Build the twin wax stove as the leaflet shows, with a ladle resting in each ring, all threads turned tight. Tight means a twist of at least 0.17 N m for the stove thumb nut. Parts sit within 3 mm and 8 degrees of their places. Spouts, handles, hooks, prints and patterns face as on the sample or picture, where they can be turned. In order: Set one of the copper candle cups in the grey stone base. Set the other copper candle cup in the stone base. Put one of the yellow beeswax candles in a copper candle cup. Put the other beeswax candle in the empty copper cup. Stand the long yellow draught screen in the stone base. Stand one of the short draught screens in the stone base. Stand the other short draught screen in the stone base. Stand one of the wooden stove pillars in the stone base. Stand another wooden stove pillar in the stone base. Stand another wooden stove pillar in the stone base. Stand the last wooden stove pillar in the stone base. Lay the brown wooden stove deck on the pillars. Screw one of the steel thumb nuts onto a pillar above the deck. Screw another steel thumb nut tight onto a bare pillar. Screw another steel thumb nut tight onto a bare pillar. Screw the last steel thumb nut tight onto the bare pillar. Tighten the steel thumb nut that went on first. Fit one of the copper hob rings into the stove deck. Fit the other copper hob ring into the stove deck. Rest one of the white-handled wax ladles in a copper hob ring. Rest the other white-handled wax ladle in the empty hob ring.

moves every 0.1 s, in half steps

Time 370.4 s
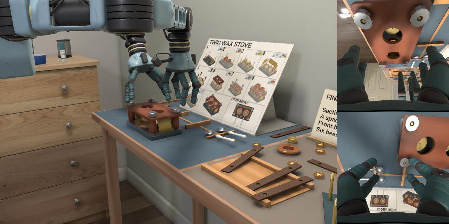C515 R508556499500600500438500579056t519464631i519537631m481536631r481464631e481494428 L483557523523589461590496543112t519568630i519432631m481436632r481564631e411497593

R492508463500414500500 L488468516526548481500
R492510461498414501500 L488480518528554474500
R492510461498414501500 L486486518528558472500i500501500
R492508461498414501500 L487486520524558467500
R492508463500414500500e484498471 L484488519520560466500e489494515
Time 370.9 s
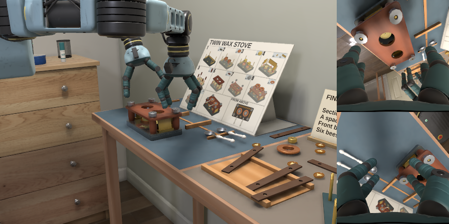C515 R507558492500600500406500534056t519464631i519537631m481537631r481464631e478495421 L481553526525591468597476507112t519566631i519434631m481434631r481566631e410492594

R492508463500414500500e484496471 L485488521517562462500e473500532
R492508463500414500500 L483488521513562462500
R491516467500428500500 L483488521508562461500
R494526477500450500500 L483488523504564460500
R495528487500472500500 L485492522500566459500
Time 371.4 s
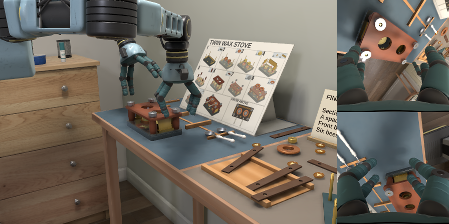C515 R506561484500600500403500477056t519464631i519537631m481537631r481464631e475495415 L478550531536585461576449460112t519566631i519434631m481434631r481566631e402493602

L486494524495568458500
R496508501 L488514524492564461500
L489540521490558463500
L492560517491544473500
L494562510494528483500
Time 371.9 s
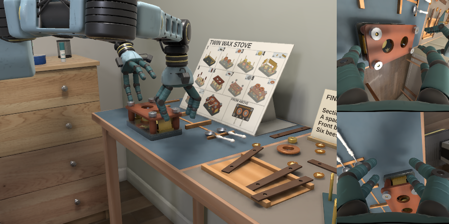C515 R505563484500600500403500474056t519464631i519537631m481537631r481464631e475496415 L476555535536573441539431439112t519566631i519434631m481434631r481566631e393505609

L495546505
hold
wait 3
L498500501
hold
R496498499 L496500501
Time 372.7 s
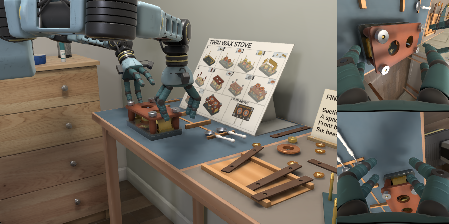C515 R506563484500600500403500474056t519464631i519537631m481537631r481464631e475496415 L476560535535572440536430438112t519566631i519434631m481434631r481566631e392509609

hold
hold
hold
L498500501
L501504498
L502510491498500499500
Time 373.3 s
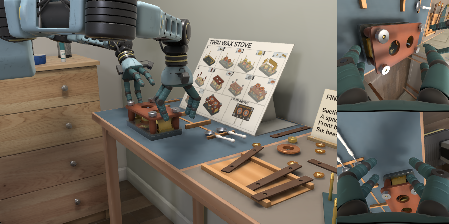C515 R505563484500600500403500474056t519464631i519537631m481537631r481464631e475496415 L476560535535572440536430438112t519566631i519434631m481434631r481566631e392509609

L505514486
L506516484495500497500
L508514483
L508510483
L507504486
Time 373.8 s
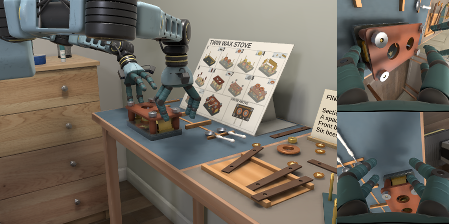C515 R505563484500600500403500474056t519464631i519537631m481537631r481464631e475496415 L478563532536570438535428440112t519566631i519434631m481434631r481566631e394512607

L505500486
hold
L500498494
L501498496
hold
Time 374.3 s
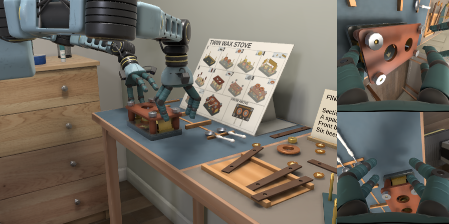C515 R505563484500600500403500474056t519464631i519537631m481537631r481464631e475496415 L479563530536570438535428440112t519566631i519434631m481434631r481566631e396512605

L499498498
L499498498
hold
hold
hold
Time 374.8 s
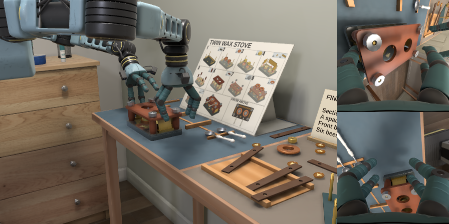C515 R505563484500600500403500474056t519464631i519537631m481537631r481464631e475496415 L479563529536570438535428440112t519566631i519434631m481434631r481566631e396512605

hold
hold
L496498499
hold
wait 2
L492498510
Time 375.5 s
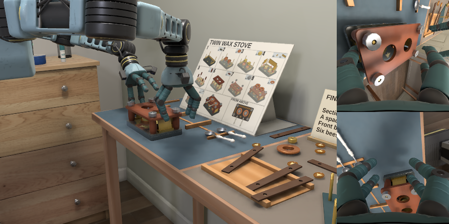C515 R505563484500600500403500474056t519464631i519537631m481537631r481464631e475496415 L479563529536570438535428440112t519566631i519434631m481434631r481566631e396512605

L487496520
L479486530500498500500
R496498501 L478476533501494504500
L481466523506476515500
L488464511511456526500
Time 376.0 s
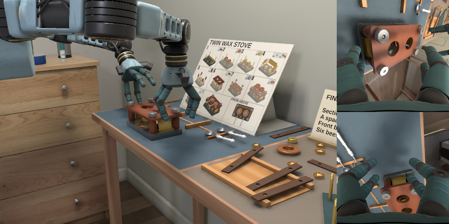C515 R505563484500600500403500474056t519464631i519537631m481537631r481464631e475496415 L476559535537572442542431441112t519566631i519434631m481434631r481566631e392510609

L494464502512440536500e526422495
L497466497511434541500
L499472496505432542500
L499476498501432543500
L499484498497434542500
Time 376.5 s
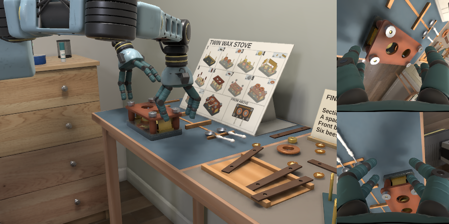C515 R505563484500600500403500474056t519464631i519537631m481537631r481464631e475496415 L476554535536586463582452468112t519566631i519434631m481434631r481566631e399496606

L499490498492436541500
L499498498488438540500
L499504498483438539500
L498512501479440537500
L498516501476440533500
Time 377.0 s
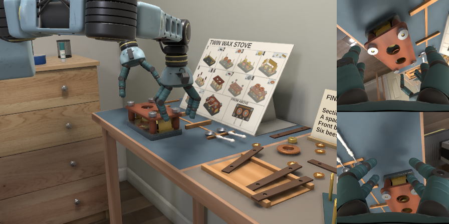C515 R505563484500600500403500474056t519464631i519537631m481537631r481464631e475496415 L476554535526591468597475509112t519566631i519434631m481434631r481566631e404494601

L498520501473442530500
L498520501472444526500
L498518501474454519500
L497512503479466514500e490514509
L496506501487480505500e493508506
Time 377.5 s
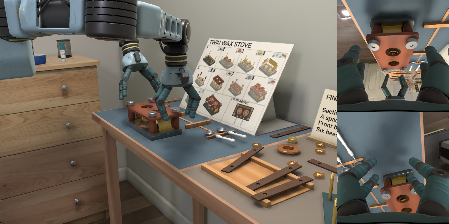C515 R505563484500600500403500474056t519464631i519537631m481537631r481464631e475496415 L476558534523588460588499548112t519566631i519434631m481434631r481566631e403498602

hold
L498500501498496501500
L498500501
hold
hold
L500506494
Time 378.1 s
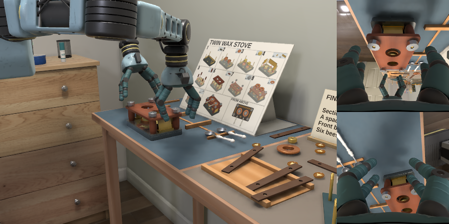C515 R505563484500600500403500474056t519464631i519537631m481537631r481464631e475495415 L476559534524588459586500550112t519566631i519434631m481434631r481566631e402498602

L505512486
L509522479
L512526474499500498500
L510528477
L507524480
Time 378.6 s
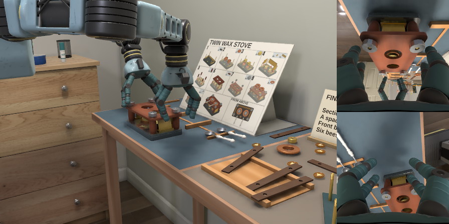C515 R505563484500600500403500474056t519464631i519537631m481537631r481464631e475495415 L479563530524588459587500550112t519566631i519434631m481434631r481566631e405501599

L505520486
L501516489
L500512494
hold
hold
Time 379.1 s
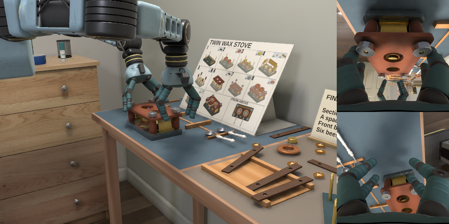C515 R505563484500600500403500474056t519464631i519537631m481537631r481464631e475495415 L480567528524588459586500550112t519566631i519434631m481434631r481566631e407503597

Lt500495500i500505500m500505500r500495500
hold
Lt500497500i500505500m500505500
Lt500502500i500505500m500505500r500496500
Lt500494502i500508502m500508502r500493502
Lt500481504i500525504m500525504r500475504
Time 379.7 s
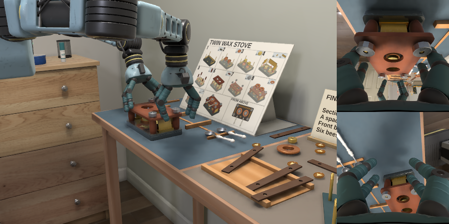C515 R505563484500600500403500474056t519464631i519537631m481537631r481464631e475495415 L480567528524588459586500550109t519565631i519439631m481442631r481559632e407503597

Lt500468503i500542502m500541501r500459501
Lt500466503i500547500m500543498r500457498
Lt500466501i500549498m500533494r500467494
Lt500472502i500543500m500510497r500490497
Lt500480503i500531503m500487502r500513502
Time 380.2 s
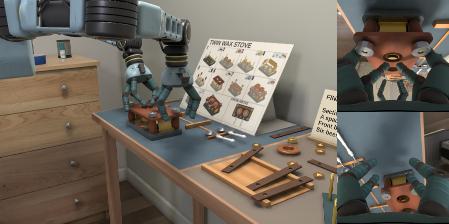C515 R505563484500600500403500474056t519464631i519537631m481537631r481464631e475495415 L480566528524588459586500550104t519560631i519440631m481487631r481514631e407503597

Lt500486503i500522503m500474504r500526504
L496498501t500490502i500516503m500472503r500528503
Lt500492502i500512502m500477500r500523500
Lt500494501i500509502m500482498r500517498
Lt500495501i500507502m500487498r500513498
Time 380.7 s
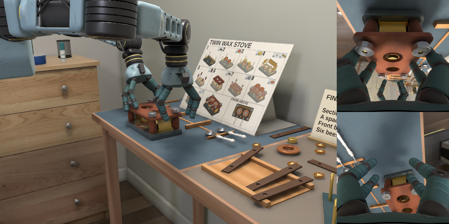C515 R505563484500600500403500474056t519464631i519537631m481537631r481464631e475495415 L480566528524588459586500550106t519561631i519439631m481455634r481545634e407503597

L498496501502500501500t500492502i500513503m500497500r500503500
L498492499t500489503i500517504m500504501r500496501
L499490496505500503500t500488503i500521504m500509501r500491501
L499488496505500503500t500485503i500525504m500513501r500487501
L500486494507500502500t500482503i500529503m500515500r500486500
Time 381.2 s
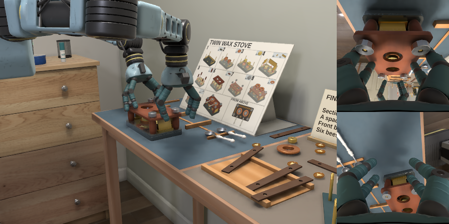C515 R505563484500600500403500474056t519464631i519537631m481537631r481464631e475495415 L480566528523589460586500550106t519561631i519439631m481455634r481545634e408502596

L501484496507500502500t499483503i500527503m500510500r500490500
L501484496507500502500t499486503i500522503m500501500r500499500
L499486496505500503500t499491502i500516503m500491500r500509500
L497488497505500503500t499494501i500512502m500486499r500514499
Lt500497499m500487498r500512498
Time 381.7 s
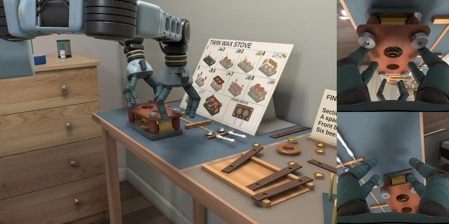C515 R505563484500600500403500474056t519464631i519537631m481537631r481464631e475495415 L480563527521591464586500550086t518552633i519450633m481459634r481542635e410499594

L498502501t500501499i500499499m500490498r500509498
Lt500502499i500497499m500492498r500507498
Lt500503500i500497499m500494499r500506499
Li500496499m500495499r500505499
Lr500504499
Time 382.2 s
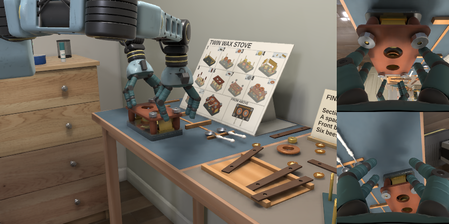C515 R505563484500600500403500474056t519464631i519537631m481537631r481464631e475495415 L480564527520591465586500550090t518555632i519448632m481448632r481552632e410499593

Lt500494500i500506500m500507500r500494500
L498496501t500484500i500521500m500522500r500479500
L498492501t500483500i500524500m500525500r500476500
L498486501t500486500i500522499m500521499r500479499
L498480501t500485500i500524499m500513499r500487499
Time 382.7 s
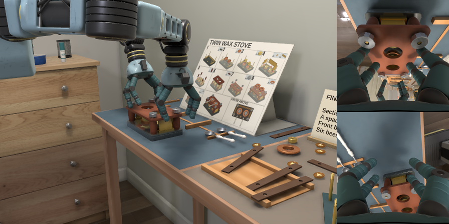C515 R505563484500600500403500474056t519464631i519537631m481537631r481464631e475495415 L481564527520591465587500550084t518550632i519450632m481465632r481536632e410499593

L496472501t500484500i500525499m500508499r500492499
L497474503t500478496i500529493m500519494r500481494
L500478506499504498500t500476494i500527491m500523491r500476491
L503482510498504499500t500495500i500499500m500498500r500501500
L502488508498504499500t500503502m500489503r500510503
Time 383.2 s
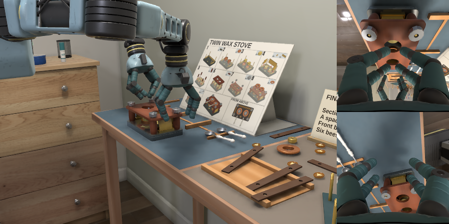C515 R505563484500600500403500474056t519464631i519537631m481537631r481464631e475495415 L481558527521591464587500549014t518519628i519489626m481489626r481511626e410497594

hold
L497498503
hold
L496500501
L499498502
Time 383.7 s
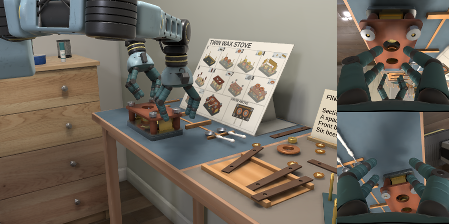C515 R505563484500600500403500474056t519464631i519537631m481537631r481464631e475495415 L481558528520591463588500548035t518526631i519474631m481474631r481526631e409497595

L503498510498504499500
L507496519495508497500
L513496534493514496500
L517494543493518496500
L515496542493518496500
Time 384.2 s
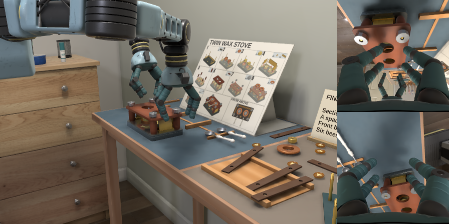C515 R505563484500600500403500474056t519464631i519537631m481537631r481464631e475495415 L484557533519589458591500541036t518526631i519474631m481474631r481526631e408499596

L511498532493516498500
L505498519
hold
hold
L498498501
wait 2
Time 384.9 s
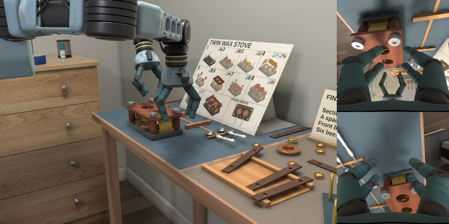C515 R505563484500600500403500474056t519464631i519537631m481537631r481464631e475495415 L485557536517588455593500536036t518526631i519474631m481474631r481526631e408501596

L498504501
L500516500
L502526499
L500530500
L500524500
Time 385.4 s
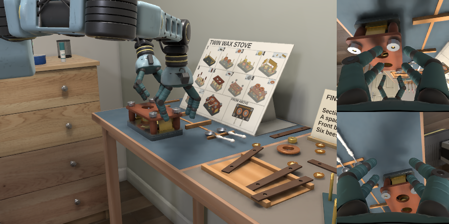C515 R505563484500600500403500474056t519464631i519537631m481537631r481464631e475495415 L486560536517588455593500536036t518526631i519474631m481474631r481526631e408503595

hold
hold
L496500501t500499500i500501500m500501500r500499500
Lt500495500i500505500m500505500r500495500
hold
Lt500495500m500505500r500495500
